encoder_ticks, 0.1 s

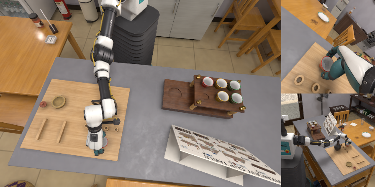R joints 35 58 41 31 -57 25, 390 -803 47, 0 0 -100, 50 -86 0, 64, tips 15 7 124, 24 86 125, 7 87 125, -10 40 66, -21 39 60. Torso joints 348. Base. Camera 562 -728 791, -22 34 -91, 81 58 3
2445,2704,2520,2398,1401,2327,64,15,7,124,24,86,125,7,87,125,-10,40,66,-21,39,60,348,0,0,2048

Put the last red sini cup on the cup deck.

2443,2705,2522,2398,1401,2329,62,15,10,124,24,84,125,7,84,125,-10,40,66,-21,39,60,348,0,0,2048
